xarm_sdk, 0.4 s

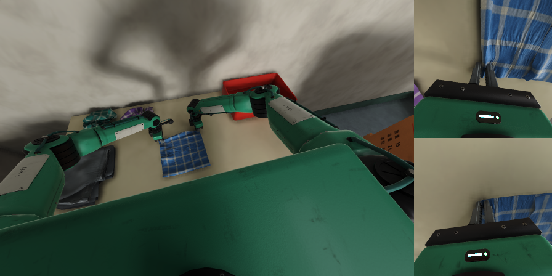R 633 -81 13, -4 0 -100, -99 -13 4, 8. L 610 154 13, -4 0 -100, -100 0 4, 13. Base. Head -14 60. Camera 120 -16 799, 48 -12 -87, -25 -97 0
right.set_servo_cartesian([633.0, -81.0, 13.3, 177.9, 0.3, -82.4])
right.set_gripper_position(59)
left.set_servo_cartesian([610.3, 153.9, 13.2, 177.7, -0.1, -89.9])
left.set_gripper_position(101)
base.move(0.0, 0.0, 0.0)
head.move(-14.2, 60.1)

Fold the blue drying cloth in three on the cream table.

right.set_servo_cartesian([630.8, -81.8, 12.2, 177.7, 0.1, -82.4])
right.set_gripper_position(64)
left.set_servo_cartesian([608.5, 154.9, 12.0, 177.5, -0.2, -89.9])
left.set_gripper_position(48)
